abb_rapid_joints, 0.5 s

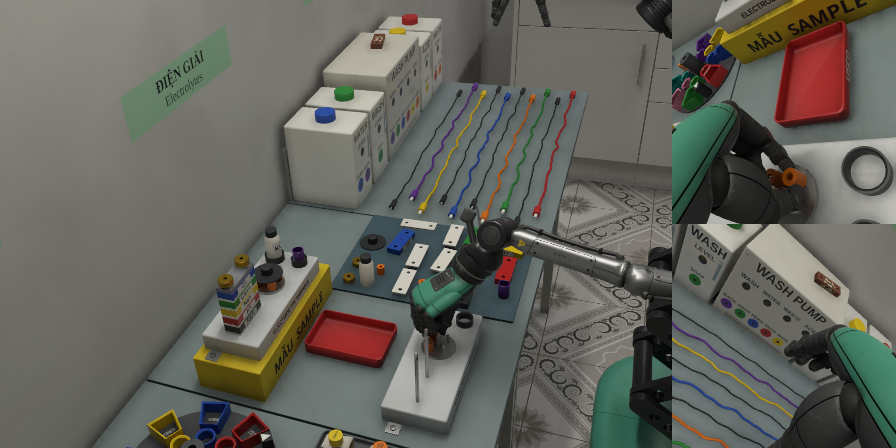R joints 130 62 -75 96 -93 98 -147, 518 -297 339, 0 0 -100, 100 0 0, 96, tips 15 -12 123, 21 106 124, 4 106 125, -13 107 122, -28 104 102. L joints 98 88 -84 102 64 -66 47, 532 500 64, 0 0 -100, -88 -48 0, 4, tips 15 -32 124, 16 -59 126, 7 -44 67, -10 -42 59, -21 -41 53. Torso joints 181. Base. Camera 292 1412 929, 34 -76 -56, -93 -35 -8
T_ROB_R: MoveAbsJ [130.3,61.8,-75.2,95.6,-93.3,97.7,-146.9], vmax, fine, tool0;
T_ROB_R: g_MoveTo 96.0;
T_ROB_R: Set_thumb [15.0,-12.0,123.1];
T_ROB_R: Set_index [21.1,105.6,124.2];
T_ROB_R: Set_middle [4.0,106.3,125.3];
T_ROB_R: Set_ring [-12.5,106.7,121.6];
T_ROB_R: Set_little [-28.1,104.4,102.2];
T_ROB_L: MoveAbsJ [98.3,88.1,-83.8,101.9,63.9,-66.0,47.4], vmax, fine, tool0;
T_ROB_L: g_MoveTo 4.4;
T_ROB_L: Set_thumb [15.3,-31.9,124.0];
T_ROB_L: Set_index [16.2,-58.6,125.5];
T_ROB_L: Set_middle [6.7,-44.1,66.5];
T_ROB_L: Set_ring [-10.0,-41.8,58.8];
T_ROB_L: Set_little [-21.3,-40.7,53.2];
Set_torso [181.0];
Set_base [0.0,0.0,0.0];

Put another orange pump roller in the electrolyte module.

T_ROB_L: MoveAbsJ [97.8,88.1,-84.0,101.9,63.5,-65.4,47.8], vmax, fine, tool0;
T_ROB_L: g_MoveTo 0.0;
T_ROB_L: Set_thumb [16.0,-36.9,122.9];
T_ROB_L: Set_index [16.8,-53.9,124.1];
T_ROB_L: Set_middle [6.7,-44.1,66.7];
T_ROB_L: Set_ring [-10.2,-42.1,58.5];
T_ROB_L: Set_little [-20.9,-40.8,52.8];
Set_base [0.0,-0.2,0.0];
